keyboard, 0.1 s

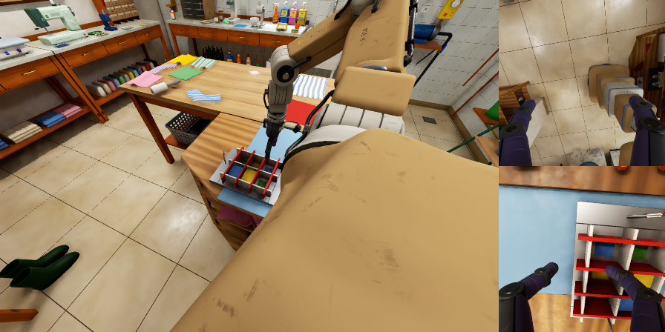R 88 469 473, 0 100 0, -37 0 -93, 66, tips 0 -41 146, 0 41 147. L -441 225 -211, 0 100 0, 50 0 87, 126, tips 0 75 146, 0 -74 147. Base. Head -60 50. Camera 566, 0 77 64, 100 0 0

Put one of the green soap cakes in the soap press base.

R> d24 w1
